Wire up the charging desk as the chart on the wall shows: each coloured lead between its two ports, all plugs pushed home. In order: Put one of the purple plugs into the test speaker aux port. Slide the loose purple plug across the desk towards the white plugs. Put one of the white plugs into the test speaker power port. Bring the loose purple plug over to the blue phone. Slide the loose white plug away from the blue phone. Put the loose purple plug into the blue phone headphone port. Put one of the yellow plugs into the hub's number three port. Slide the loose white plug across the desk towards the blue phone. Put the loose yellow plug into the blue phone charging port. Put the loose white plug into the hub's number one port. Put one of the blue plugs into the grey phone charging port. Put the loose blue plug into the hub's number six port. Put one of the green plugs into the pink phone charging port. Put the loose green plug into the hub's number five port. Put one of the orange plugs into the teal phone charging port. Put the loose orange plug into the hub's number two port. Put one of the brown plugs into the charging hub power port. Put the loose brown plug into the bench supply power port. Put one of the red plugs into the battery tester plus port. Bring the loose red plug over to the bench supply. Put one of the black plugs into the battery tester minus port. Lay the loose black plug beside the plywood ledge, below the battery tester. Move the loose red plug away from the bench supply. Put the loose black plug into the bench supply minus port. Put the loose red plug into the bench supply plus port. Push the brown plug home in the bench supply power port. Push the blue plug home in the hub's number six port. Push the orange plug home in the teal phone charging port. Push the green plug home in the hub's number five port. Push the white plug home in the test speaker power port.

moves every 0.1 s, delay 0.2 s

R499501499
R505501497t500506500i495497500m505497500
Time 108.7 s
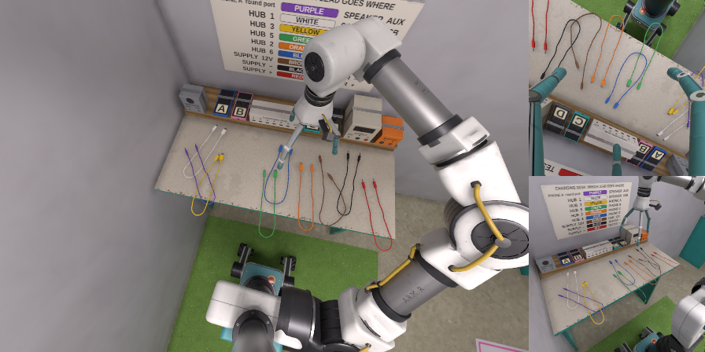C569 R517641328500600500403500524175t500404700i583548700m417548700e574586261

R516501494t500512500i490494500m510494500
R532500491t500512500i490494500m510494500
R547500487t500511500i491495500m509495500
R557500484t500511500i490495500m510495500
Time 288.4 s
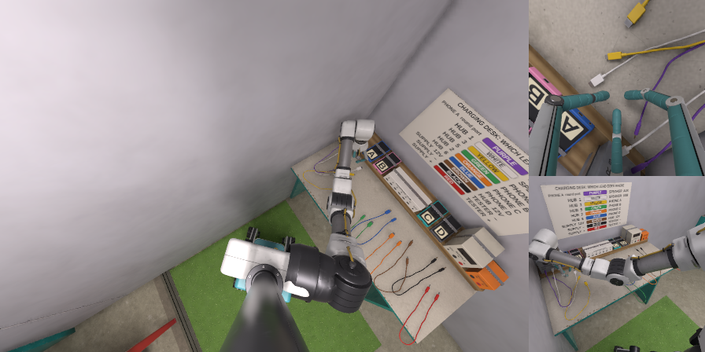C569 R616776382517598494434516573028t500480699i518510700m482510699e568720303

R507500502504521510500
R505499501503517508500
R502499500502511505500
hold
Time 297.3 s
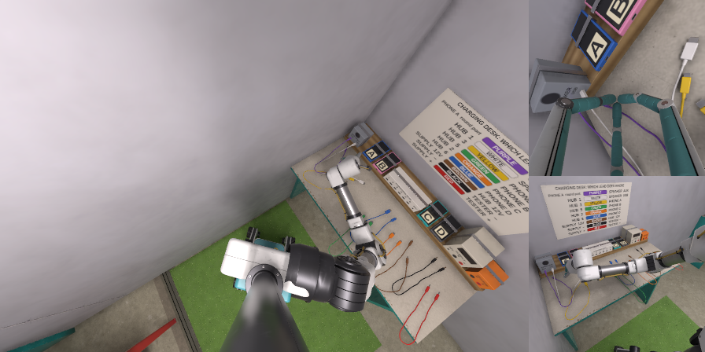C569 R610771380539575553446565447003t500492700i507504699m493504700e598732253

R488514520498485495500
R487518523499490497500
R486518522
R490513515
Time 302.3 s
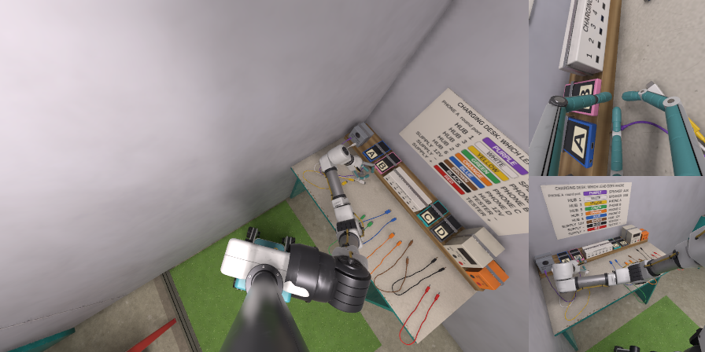C569 R634777362577564494437577505020t500484700i514508700m486508700e578736276

R496500501500479500500
R496500502500477500500
R496500503500477500500
R497501503500477500500
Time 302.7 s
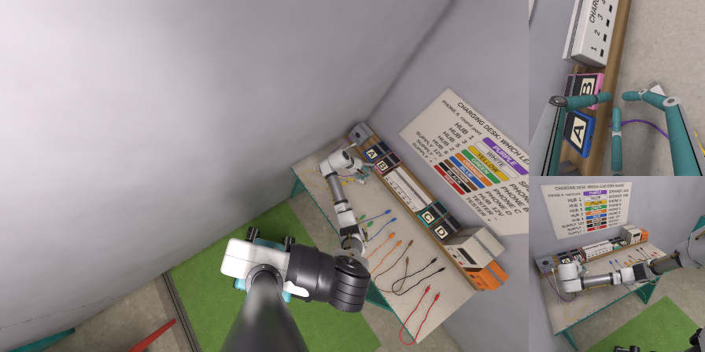C569 R634777364577564509437577492020t500484700i514508700m486508700e584737267

R497500503501477500500
R497500502501477500500
R497500503500477500500
R497500503500476500500
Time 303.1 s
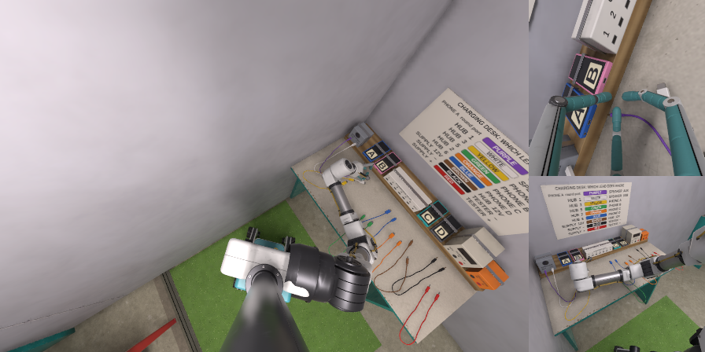C569 R632777367572564529441577476020t500484700i514508700m486508700e591736256

R498500503500476500500
R498500503500476500500
R498500503500477500500
R498500504501477500500
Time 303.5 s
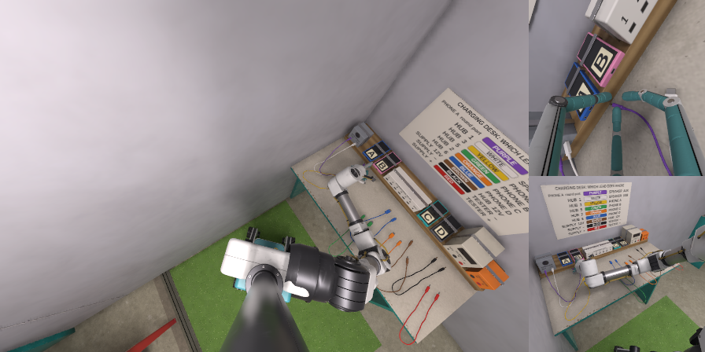C569 R631778369561564547450577461020t500484700i514508700m486508700e600732246

R498500503500477501500
R498500504500477501500e526475477
R499499504500476500500
R499500504501478500500
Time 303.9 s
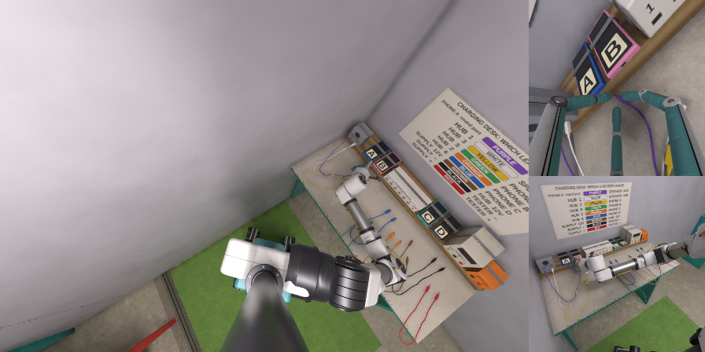C569 R630778372547564561461577449020t500484700i514508700m486508700e609724238

R499499502501484500500
R499500500
hold
hold
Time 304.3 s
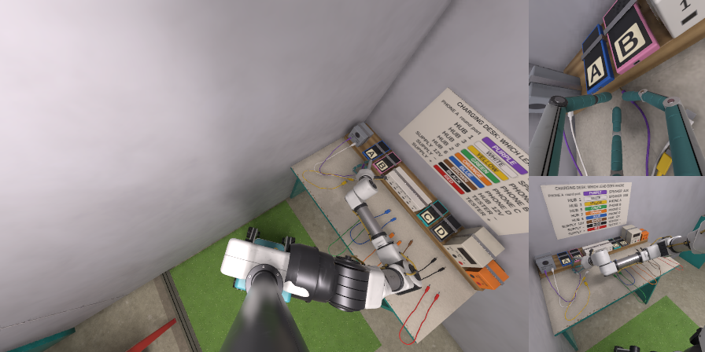C569 R629778374534564569472577443020t500484700i514508700m486508700e614718234

hold
R500503501500501500500
R502506503500503500500
R504509505500505500500
R506511506500506500500
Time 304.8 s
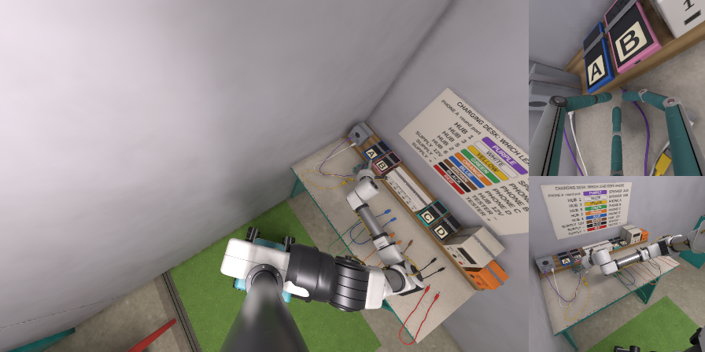C569 R629778374534564570472577443020t500484700i514508700m486508700e614719235

R506511506500506500500
R505510504500505500500
R502506502
hold
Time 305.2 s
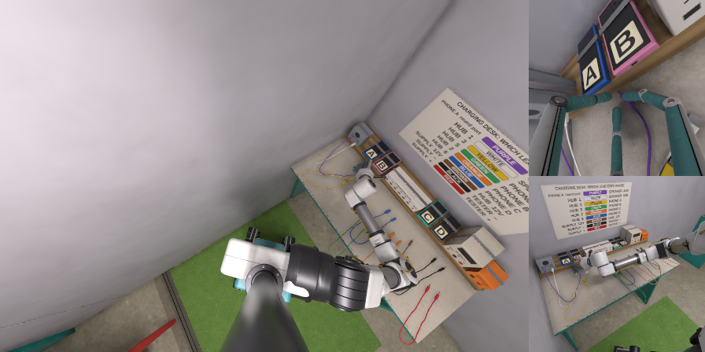C569 R631781376538564567468577445020t500484700i514508700m486508700e611722238

R499501500
hold
hold
hold
R500503499500500499500
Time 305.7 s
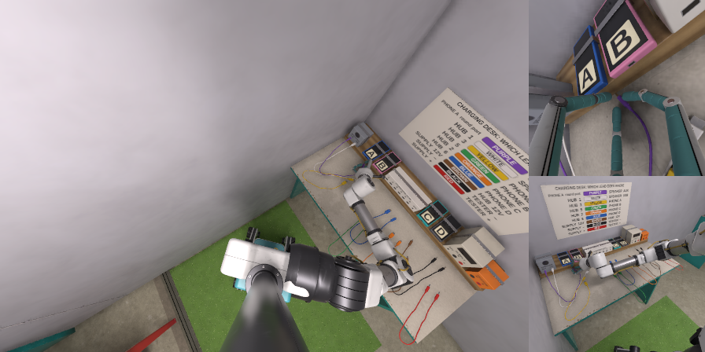C569 R632783376539564566467577445020t500484700i514508700m486508700e610723239

R500506499
R500508499
R499508499t500503500i497499500m503499500
R499506499t500506500i496498500m505498500
R498505499i496497500m504498500
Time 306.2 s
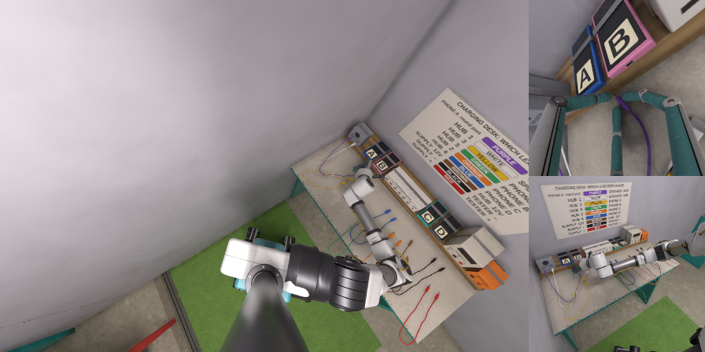C569 R632784376539564566468577445020t500484700i514508700m486508700e609724239

R499504499t500505500i496498500m504498500
R499504499t500503499i497499499m503499499
R499504500t500504498i495499498m505498498
R499504500t500504498i494499498m506498498
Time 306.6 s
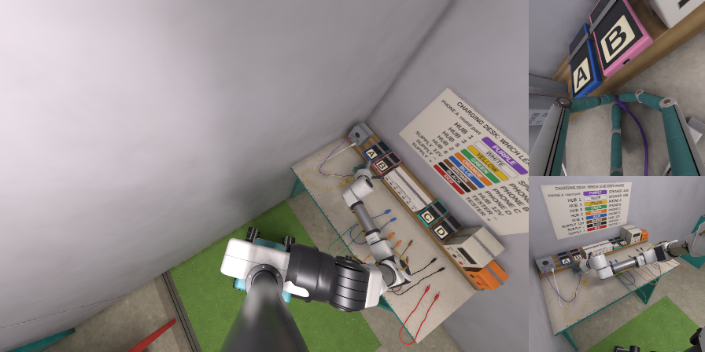C569 R632786376539563567468577445007t500491700i510504699m491504699e609724239

hold
Rt500502500
Rm505500499
hold
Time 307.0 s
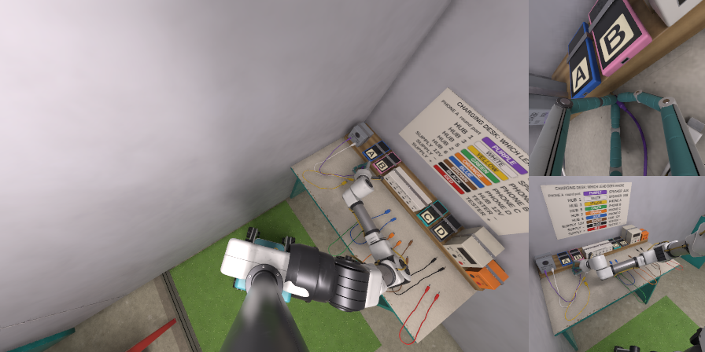C569 R632786376539563567468577445004t500493698i509502698m492502698e609724239

hold
R499498499
R499494499i495501500
R498490499i496501500m504501500
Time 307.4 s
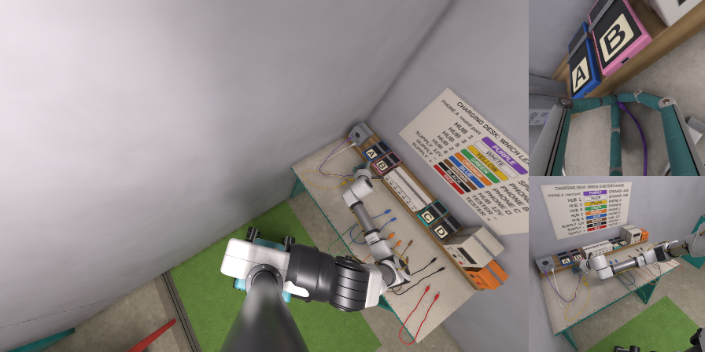C569 R632786376539563567468577445004t500493699i509502698m492502699e609724239

R497488498t500501500m504500499
Rt500497501i499501501m500501501
R498495498
hold
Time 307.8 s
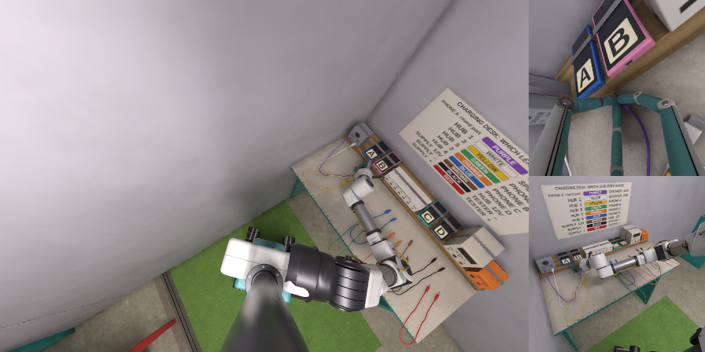C569 R632783376539563566468577445001t500494699i507504699m493504699e610723238

hold
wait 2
R498500500500499500500
hold
hold
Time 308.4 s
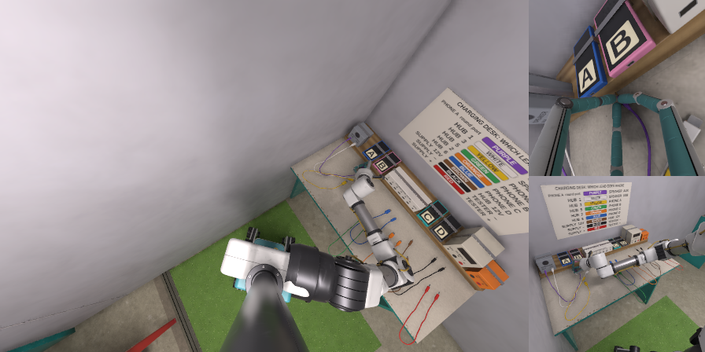C569 R632782376539564566468577445004t500492699i507504700m493504700e610723238

hold
Rt500497500i503501500m498501500
Rt500492500i507504500m493504500
hold
hold
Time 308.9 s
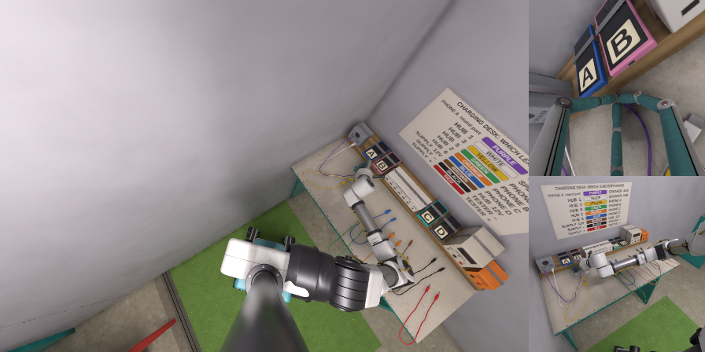C569 R631782376539564567468577445010t500488699i510506700m490505700e610722238

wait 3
R500501500
R501502500
hold
R500502500
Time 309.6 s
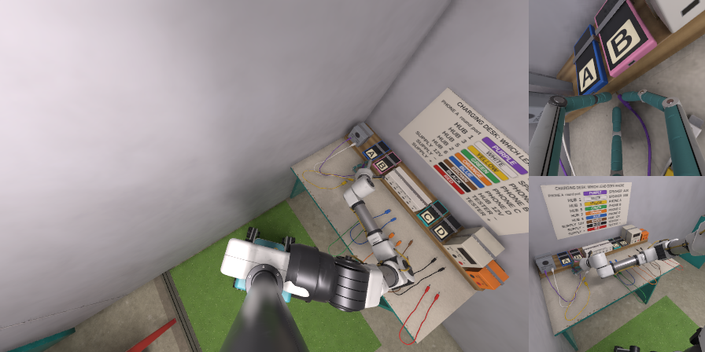C569 R632782376539564567468577445020t500484699i514508700m486508700e610722238

hold
hold
hold
R499503499502503500500
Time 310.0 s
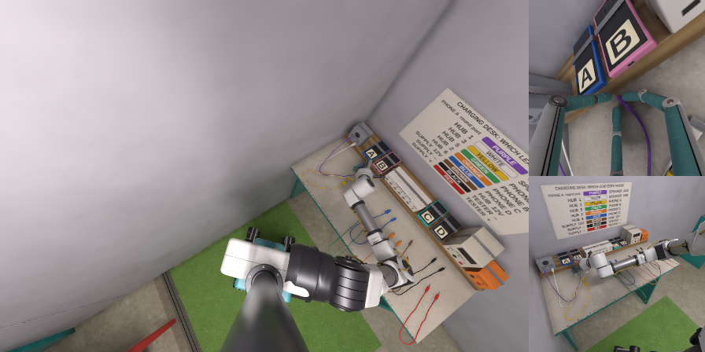C569 R632783376539564567468577445020t500484699i514508700m486508700e610723239

R498506499503505499500
R498508499
R498507499t500503500i497498500m503499500
Rt500505500i495497500m505498500
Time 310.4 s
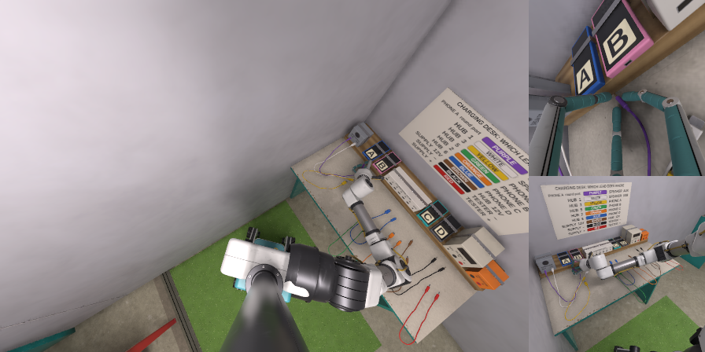C569 R632785376541562567467578448020t500484699i514508700m486508700e608725239

R499504499t500505500i495497500m505498500
R499504500t500505500i496499500m504498500
R499504500t500503499i495498498m504499499
hold
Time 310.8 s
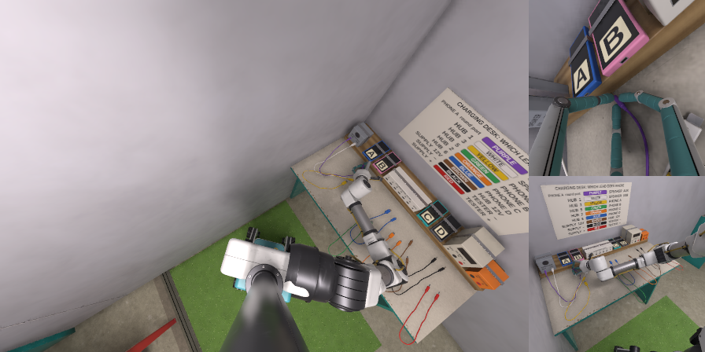C569 R632786376542562567467579448008t500490699i509504700m490504699e607726239

hold
R499501500m503501499
R499500500
R499499500
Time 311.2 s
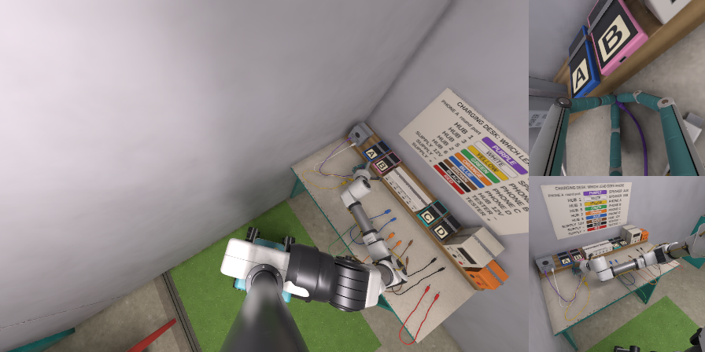C569 R632786376542562567467579448005t500491698i508502699m490502699e607726239

R499498500
hold
R499498499
hold
R499499499
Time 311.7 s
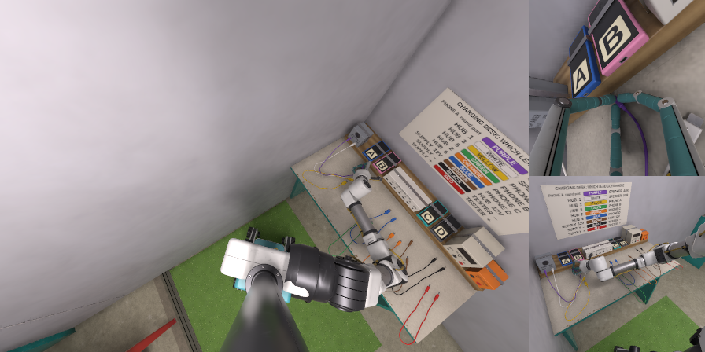C569 R632786376542562567467579448005t500491698i508503699m490503699e607726239

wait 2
R498498499
R497496499
R496493498500502500500
R495491498500505500500
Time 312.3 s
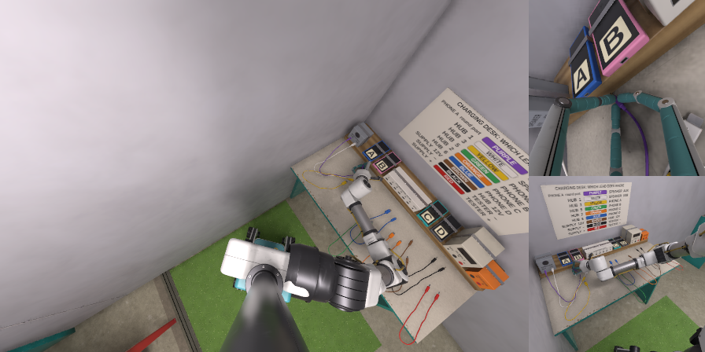C569 R632785376542562567467579448005t500491698i508503699m490503699e607726239

R494489500500509500500
R492487502500512499500
R491485505500514499500
R491484507500515499500
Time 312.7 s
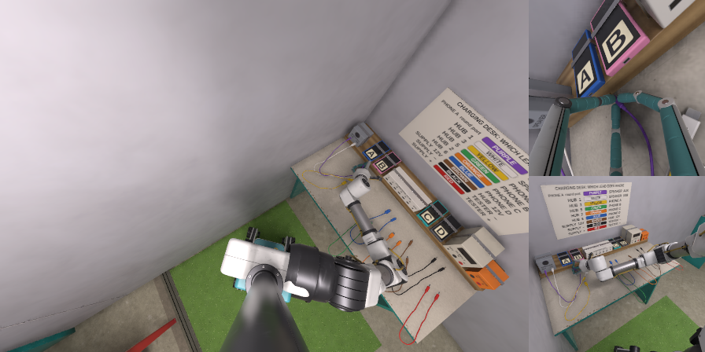C569 R631782376546562564463579450006t500491698i508503699m490504699e605727241

R491484509500516500500
R491485508500516500500
R492486508500515500500
R493488506500513499500
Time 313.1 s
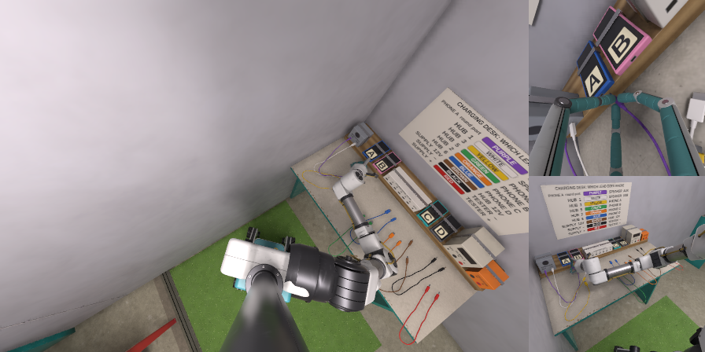C569 R629777377556562555456579457006t500491698i508503699m490504699e599732249

R494490505500511499500
R494491504500509499500
hold
R497497501
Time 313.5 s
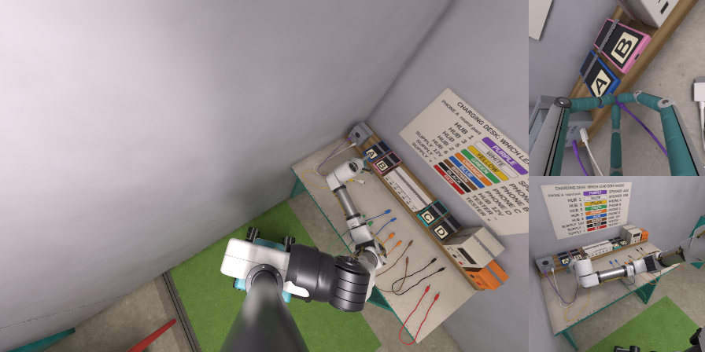C569 R628773379564561546450579464006t500491698i508503699m490504699e594734257

hold
hold
hold
R501500501500501500500
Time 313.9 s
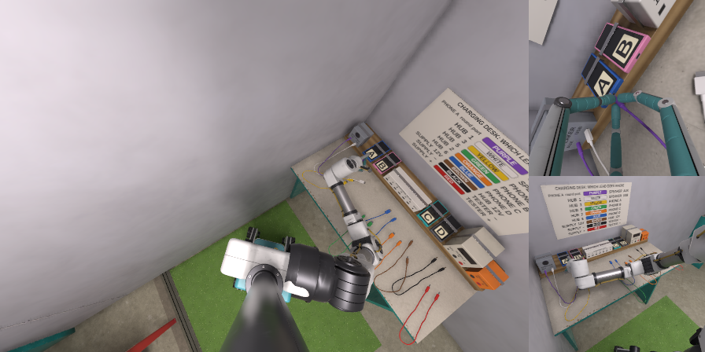C569 R627772379566561544449579466006t500491698i508503699m490504699e593734258

R503500503501502499500
R505501504501502497500
R506502505502501496500
R507502506502500496500
R508501507503500497500
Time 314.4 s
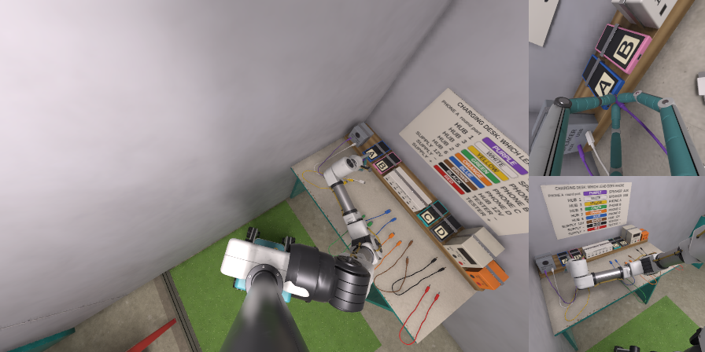C569 R629772380568560543450580468006t500491698i508503699m490504699e592734260

R508501507
R508501507
R506501505499500502500
R505500503496500505500
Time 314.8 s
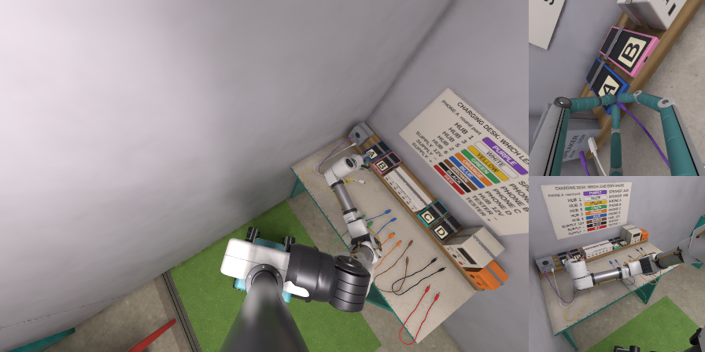C569 R632772383570556544452583470006t500491698i508503699m490504699e592734261

R503499502493500510500
R503497502491500514500
R503497502490500516500
R503496502489500517500
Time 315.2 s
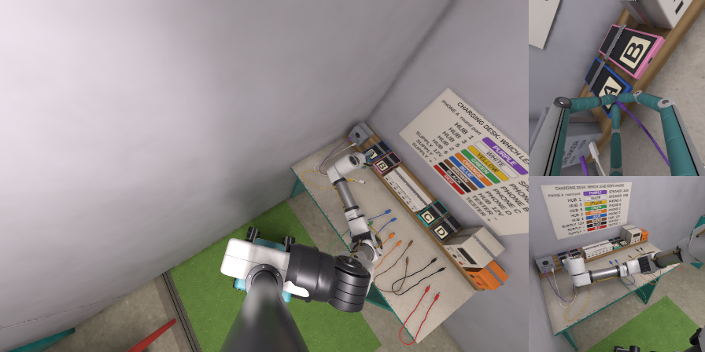C569 R634772384566563541447578466006t500491698i508503699m490504699e594732264

R503497502489500517500
R502497502490500516500
R500498501493500511500
hold
